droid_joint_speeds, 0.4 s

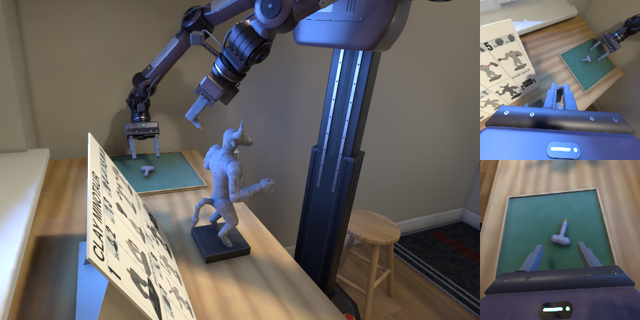R joints 25 63 -80 40 -23 56 19, 348 -520 57, 30 58 -76, 89 -46 -1, 69. L joints 95 11 -120 89 -22 6 -72, 492 -146 303, 10 -62 -78, -91 -38 19, 11. Torso joints 946. Base. Camera 1006 368 474, -76 -55 -36, -61 79 8

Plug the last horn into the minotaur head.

[0.03, -0.09, -0.05, -0.12, 0.01, 0.04, -0.01, 0.37, 0.25, 0.02, -0.15, 0.25, 0.02, -0.03, -0.50, 1.00, 0.000, 0.000, 0.000, 0.000]
